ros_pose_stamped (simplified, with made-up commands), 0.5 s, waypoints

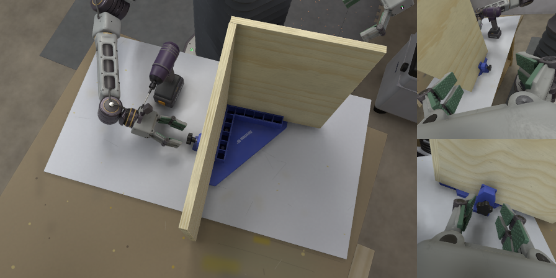R 487 -552 71, 66 68 -33, 73 -67 8, 54. L 525 20 340, -17 -79 -59, -97 23 -3, 112. Camera 877 -660 1207, -27 16 -95, 50 87 0
right_pose: {position: {x: 0.4872, y: -0.5517, z: 0.0706}, orientation: {x: -0.736, y: -0.349, z: -0.544, w: 0.202}}
right_gripper: {position: 0.0541}
left_pose: {position: {x: 0.5245, y: 0.0198, z: 0.3401}, orientation: {x: 0.547, y: -0.703, z: 0.292, w: 0.349}}
left_gripper: {position: 0.1120}

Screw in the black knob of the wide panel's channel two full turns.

right_pose: {position: {x: 0.4995, y: -0.5214, z: 0.0592}, orientation: {x: -0.626, y: -0.484, z: -0.611, w: -0.028}}
right_gripper: {position: 0.0511}
left_pose: {position: {x: 0.5246, y: 0.0197, z: 0.3401}, orientation: {x: 0.547, y: -0.703, z: 0.292, w: 0.349}}
